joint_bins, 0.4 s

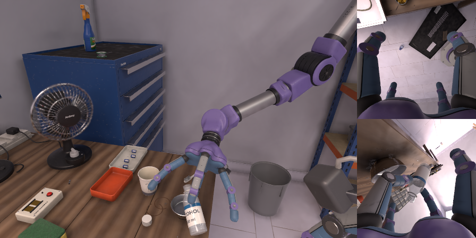R joints 22 5 48 -120 53 66, 734 -150 689, 62 63 -48, 21 46 86, 36, tips 0 -27 178, 115 0 177, 0 28 178, -116 0 176. L joints 49 0 55 48 -131 138, 736 258 892, 0 0 -100, 0 -100 0, 195, tips 0 110 179, 110 0 179, 0 -110 179, -110 0 179. Camera 947 247 1132, -35 -84 -41, -93 38 2

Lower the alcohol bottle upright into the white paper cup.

128 128 128 127 128 124 28 128 128 128 128 128 128 128 128 128 128 128 128 128 128 128 128 128 128 255 128 128 128 128 128 128 128 128 128 128 128 128
